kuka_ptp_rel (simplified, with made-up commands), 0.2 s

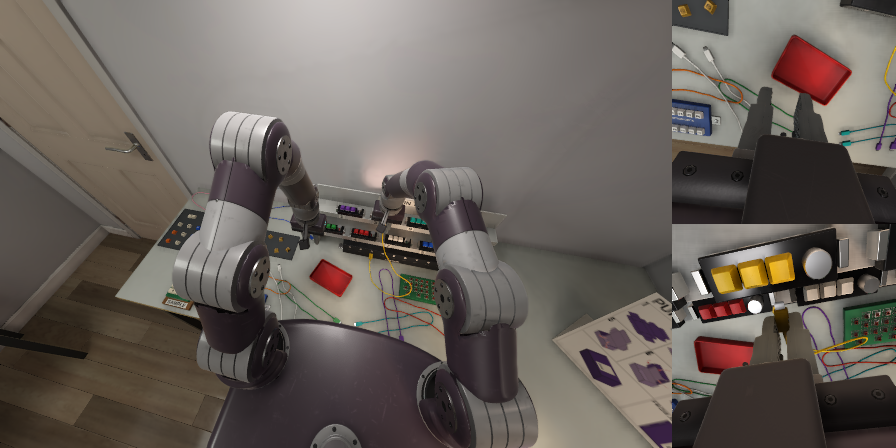R joints -18 51 14 74 -2 37 20, 538 -37 187, 7 0 -100, -1 -100 0, 11. L joints 0 22 26 110 0 17 0, 418 186 227, 9 0 -100, 0 -100 0, 23. Torso joints 834. Base. Camera 15 16 901, 57 13 -81, 22 -98 0

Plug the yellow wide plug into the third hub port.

R: PTP_REL {A1 0.04, A2 0.05, A3 -0.02, A4 -0.04, A5 0.03, A6 0.02, A7 -0.06}
R: GRIP(0.0)
L: PTP_REL {A1 -0.04, A2 0.04, A3 -0.02, A4 -0.05, A5 -0.06, A6 0.04, A7 0.10}
